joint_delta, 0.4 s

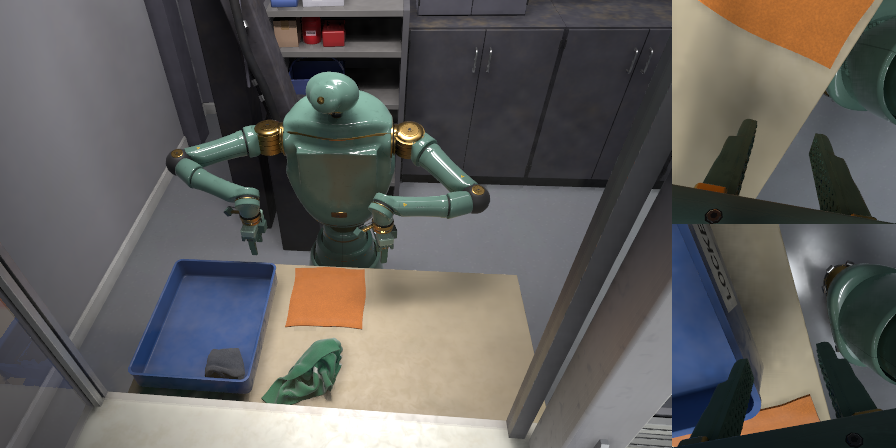R joints 98 67 -99 135 114 -100 12, 356 -266 122, -1 0 -100, -100 6 1, 52. L joints 84 46 -83 130 117 -114 46, 372 163 121, 1 0 -100, -96 -26 -1, 44. Torso joints 297. Base. Camera 1514 167 1334, -72 -10 -68, -9 99 -4

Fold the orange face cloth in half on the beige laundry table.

R454317485472437530611497 L458407473472435507481500 B500500500
